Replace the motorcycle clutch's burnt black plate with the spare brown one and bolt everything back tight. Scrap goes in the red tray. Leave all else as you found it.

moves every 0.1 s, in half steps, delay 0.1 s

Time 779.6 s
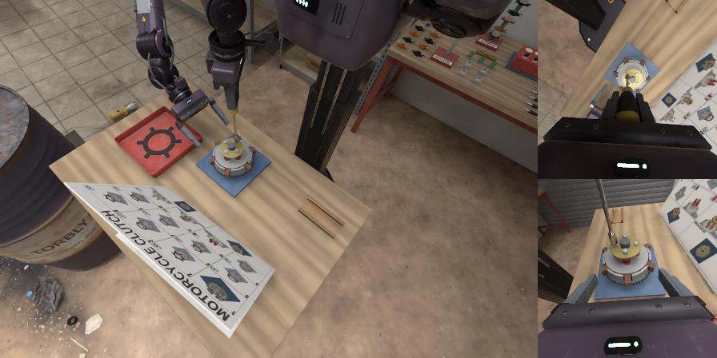C562 R464653370564554445435500424109e428554459 L483611362499600500508500400029e534503319

L501498503500392500500
L501500503500390500500
L501500503500390500500e490530486
L501498503500390500500
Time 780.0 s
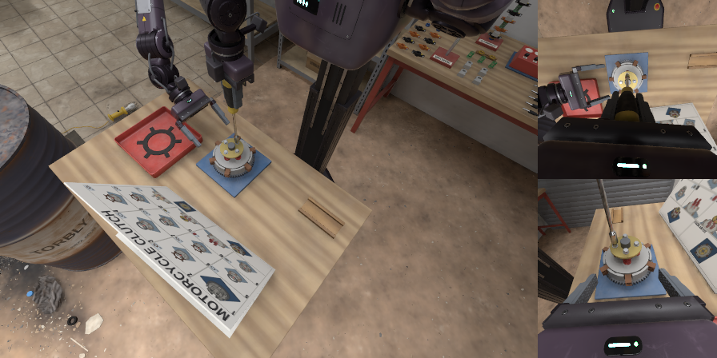C562 R464653370564554445435500424109e428555459 L483611363499600500579500439029e532510315

L502498501500390500500e494518494
L502498501500390500500
L502498501500390500500e493524489
L500500500502392501500
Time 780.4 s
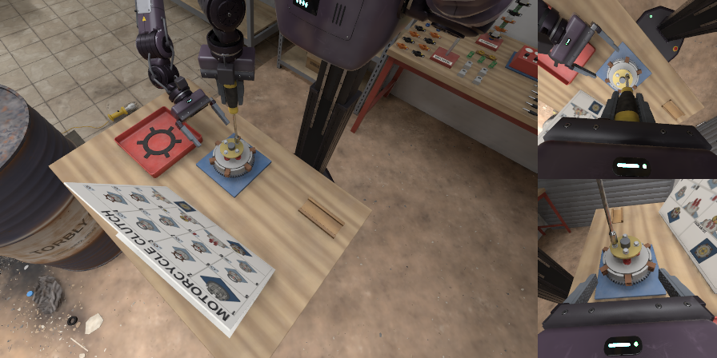C562 R464653370564554445435500424109e429555459 L483611363500600499600500508029e531513314

L501500498500390500500e496508499
L503498499500390500500e497500503
L502498501500390500500e499498502
L503498499500398500500e500502500
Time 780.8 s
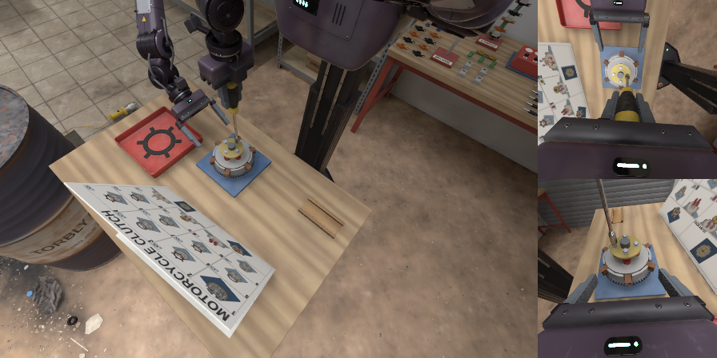C562 R464653370564554445435500424109e428554459 L482611363500600500561500579029e531516312

L503500499500438500500
L503504499500478500500
L504506499
L504508501
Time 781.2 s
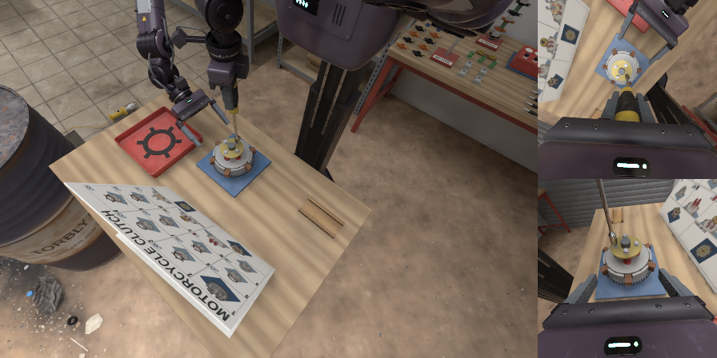C562 R464653370564554445435500424109e429555459 L482612362500600500516500599029e530517312

L504506501500500500500
hold
hold
L506498502500548500500e501482509
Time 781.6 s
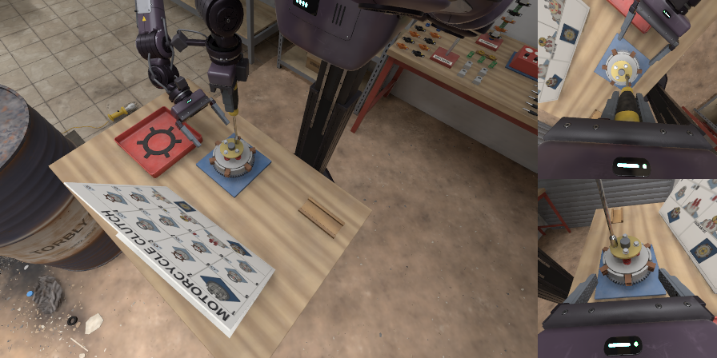C562 R464653370564554445435500424109e429555459 L482613362500600500516500599029e530518312

L506498502500594500500
L506498502500610500500
L506498502498612499500e502468521
L506498502498612499500
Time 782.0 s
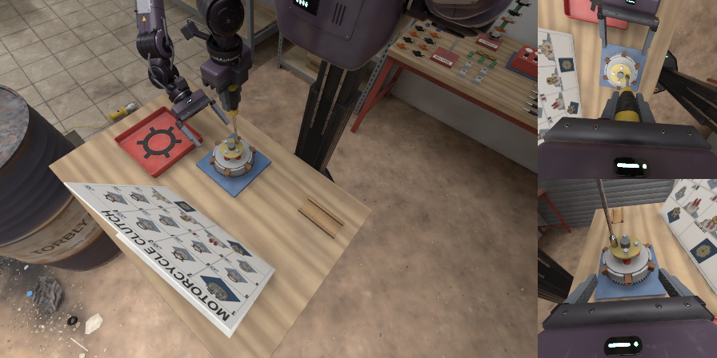C562 R464653370564554445435500424109e428554459 L482613363500600500574500567029e531511315

L506498502498612499500e505466525
L506498500498612499500
L506498500500612500500
L507496498500612500500e506468527
